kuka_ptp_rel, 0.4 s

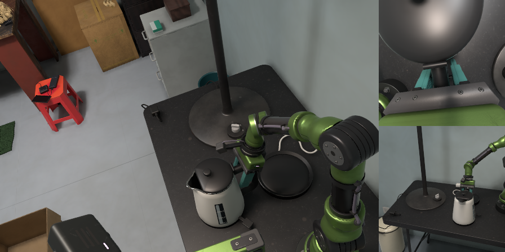R joints 5 2 17 130 10 56 70, 280 128 133, -1 32 -95, 100 1 -1, 42. Camera -231 280 1012, 66 -6 -75, -30 -94 -19

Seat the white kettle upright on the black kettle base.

PTP_REL {A1 -0.12, A2 0.43, A3 0.08, A4 0.17, A5 0.27, A6 -0.71, A7 0.16}
GRIP(2.0)
